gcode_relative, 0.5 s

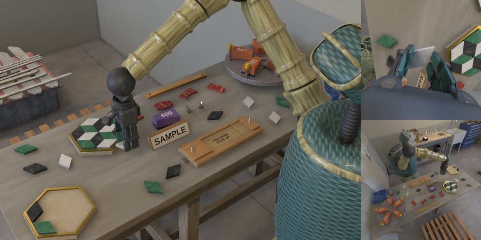R 692 -97 127, 0 0 -100, 67 -74 0, 42. Base. Camera 341 913 1039, 13 -78 -62, -99 -17 0

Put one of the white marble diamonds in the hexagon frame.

G91 G1 X39.3 Y108.6 Z4.9 A0.1 B-0.1 C10.4 S36.9
